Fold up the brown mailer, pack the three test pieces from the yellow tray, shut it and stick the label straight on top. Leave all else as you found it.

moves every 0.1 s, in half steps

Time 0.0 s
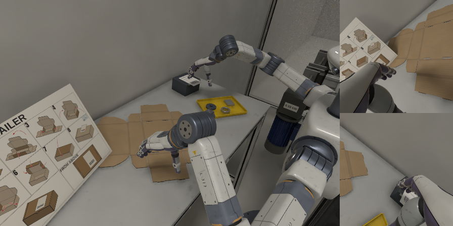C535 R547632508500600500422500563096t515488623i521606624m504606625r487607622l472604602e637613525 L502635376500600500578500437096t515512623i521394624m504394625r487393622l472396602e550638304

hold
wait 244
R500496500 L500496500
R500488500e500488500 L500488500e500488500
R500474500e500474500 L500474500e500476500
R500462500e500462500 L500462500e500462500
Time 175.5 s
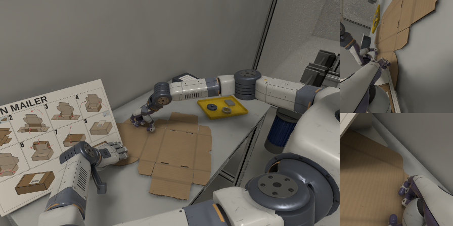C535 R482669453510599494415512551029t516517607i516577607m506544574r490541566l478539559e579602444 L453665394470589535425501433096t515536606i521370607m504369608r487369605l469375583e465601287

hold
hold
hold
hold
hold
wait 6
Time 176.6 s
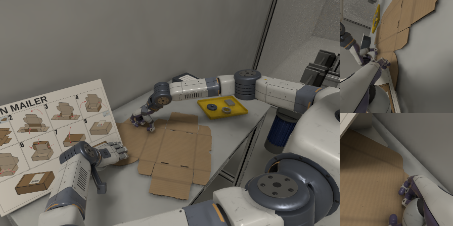C535 R482669453510599494414512550029t516517607i516578607m506544574r490541566l478539559e579602444 L453665394470589535425501433096t515536606i521370607m504369608r487369605l469375583e465601287

hold
hold
Ri499506504
hold
hold
hold
Ri499506503
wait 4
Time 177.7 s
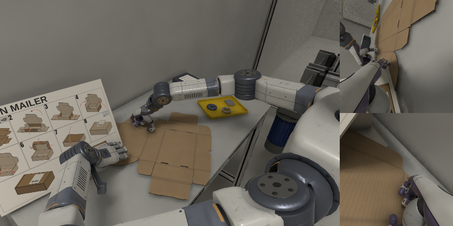C535 R482669453510599494414512550029t516517607i516577608m506544574r490541566l478539559e579602444 L453666394470589535425501433096t515536606i521370607m504369608r487369604l469375583e465601287

hold
hold
hold
hold
hold
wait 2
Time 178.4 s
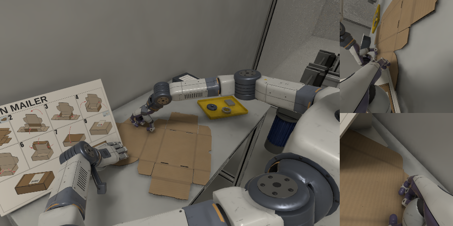C535 R482669453510599494414512550029t516517607i516577608m506544574r490541566l478539559e579602444 L453666394470589535425501433096t515536606i521370607m504369608r487369605l469375583e465601287

hold
Ri499505503
hold
hold
hold
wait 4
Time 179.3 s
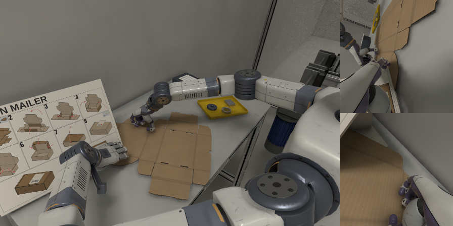C535 R482669453510599494414512550029t516517607i516577608m506544574r490541566l478539559e579602444 L453666394470589535425501433096t515536606i521370607m504369608r487369605l469375583e465601287

hold
hold
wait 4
Ri499504503
hold
hold
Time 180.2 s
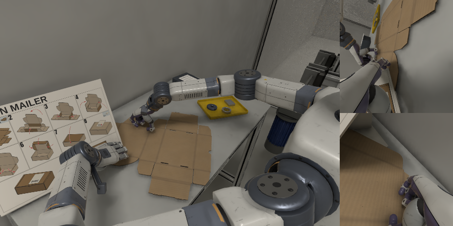C535 R482669453510599494414512550029t516517607i516577608m506544574r490541566l478539559e579602444 L453666394470589535425501433096t515536606i521370607m504369608r487369604l469375583e465601287

hold
hold
hold
hold
hold
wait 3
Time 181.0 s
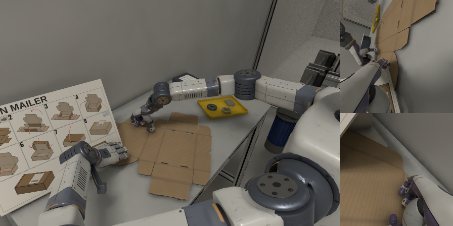C535 R482669453510599494414512550029t516517607i516577608m506544574r490541566l478539559e579602444 L453666394470589535425501433096t515536606i521370607m504369608r487369605l469375583e465601287

hold
hold
hold
Ri499504502
hold
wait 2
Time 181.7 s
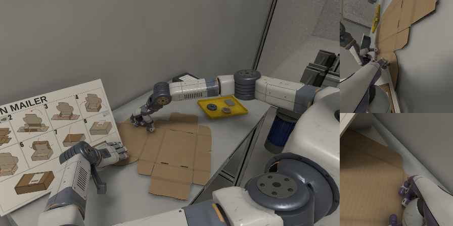C535 R482669453510599494415512550029t516517607i516577607m506544574r490541566l478539559e579602444 L453666394470589535425501433096t515536606i521370607m504369608r487369605l469375583e465601287

hold
hold
Ri499504503
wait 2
Ri499504504
hold
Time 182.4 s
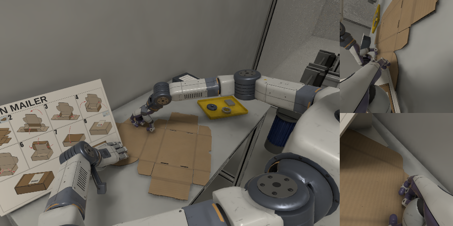C535 R482669453510599494415512550029t516517607i516577607m506544574r490541566l478539559e579602444 L453666394470589535425501433096t515536606i521370607m504369608r487369605l469375583e465601287

hold
hold
Ri499505503
hold
hold
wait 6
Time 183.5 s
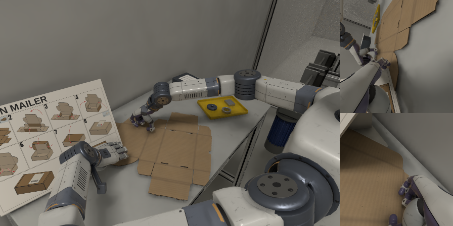C535 R482669453510599494414512550029t516517607i516577607m506544574r490541566l478539559e579602444 L453666394470589535425501433096t515536606i521370607m504369608r487369604l469375583e465601287

hold
hold
hold
hold
hold
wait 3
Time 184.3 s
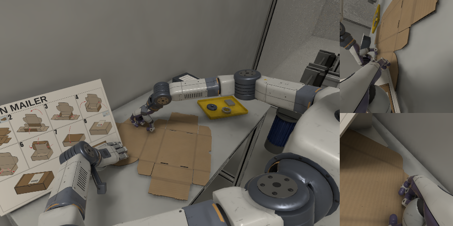C535 R482669453510599494414512550029t516517607i516577607m506544574r490541566l478539559e579602444 L453666394470589535425501433096t515536606i521370607m504369608r487369604l469375583e465601287

hold
hold
hold
hold
hold
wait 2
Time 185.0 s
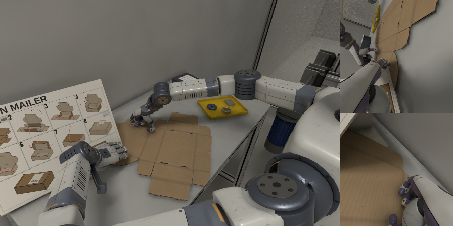C535 R482669453510599494414512550029t516517607i516577607m506544574r490541566l478539559e579602444 L453666394470589535425501433096t515536606i521370607m504369608r487369604l469375583e465601287

Ri499506503
hold
hold
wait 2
Ri499505503
hold
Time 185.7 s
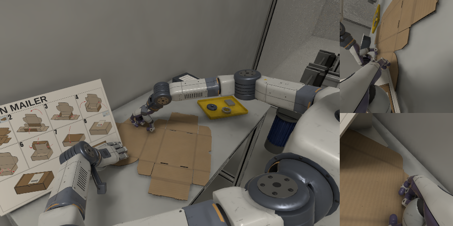C535 R482669453510599494414512550029t516517607i516577607m506544574r490541566l478539559e579602444 L453666394470589535425501433096t515536606i521370607m504369608r487369605l469375583e465601287

hold
hold
hold
hold
hold
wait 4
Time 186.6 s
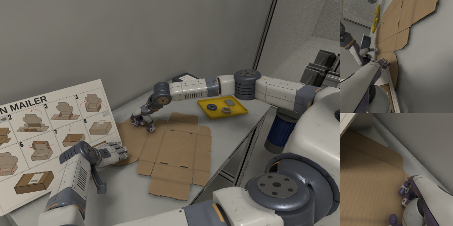C535 R482669453510599494414512550029t516517607i516577607m506544574r490541566l478539559e579602444 L453666394470589535425501433096t515536606i521370607m504369608r487369604l469375583e465601287

hold
hold
hold
hold
hold
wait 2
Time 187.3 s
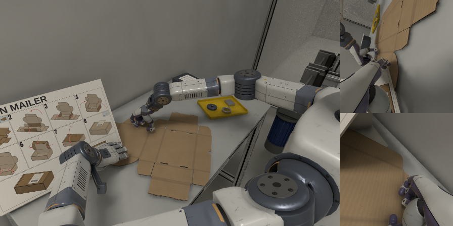C535 R482669453510599494414512550029t516517607i516577607m506544574r490541566l478539559e579602444 L453666394470589535425501433096t515536606i521370607m504369608r487369605l469375583e465601287

hold
hold
hold
hold
hold
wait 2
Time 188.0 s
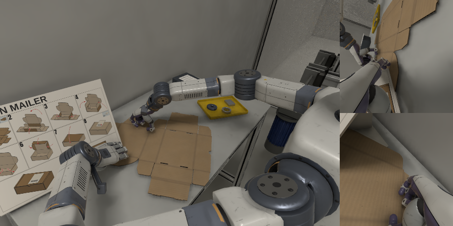C535 R482669453510599494414512550029t516517607i516577607m506544574r490541566l478539559e579602444 L453666394470589535425501433096t515536606i521370607m504369608r487369605l469375583e465601287

hold
hold
hold
hold
hold
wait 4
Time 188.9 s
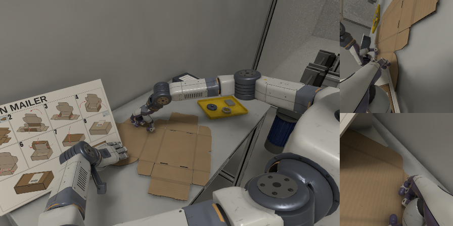C535 R482669453510599494414512550029t516517607i516577607m506544574r490541566l478539559e579602444 L453666394470589535425501433096t515536606i521370607m504369608r487369605l469375583e465601287

hold
Ri499504503
hold
hold
hold
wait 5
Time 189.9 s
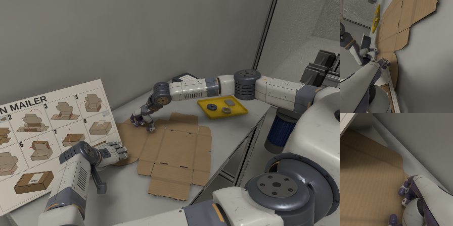C535 R482669453510599494414512550029t516517607i516577607m506544574r490541566l478539559e579602444 L453666394470589535425501433096t515536606i521370607m504369608r487369605l469375583e465601287

hold
hold
Ri499505503
hold
hold
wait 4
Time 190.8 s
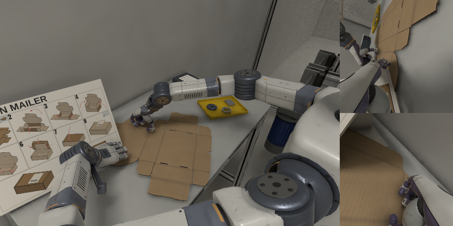C535 R482669453510599494414512550029t516517607i516577607m506544574r490541566l478539559e579602444 L453666394470589535425501433096t515536606i521370607m504369608r487369605l469375583e465601287

hold
hold
hold
hold
hold
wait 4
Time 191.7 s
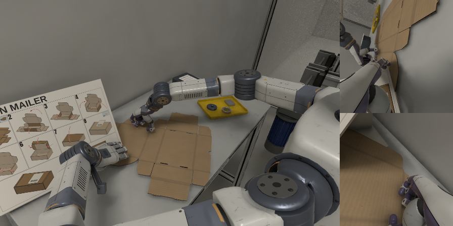C535 R482669453510599494414512550029t516517607i516577607m506544574r490541566l478539559e579602444 L453666394470589535425501433096t515536606i521370607m504369608r487369604l469375583e465601287

hold
hold
hold
hold
hold
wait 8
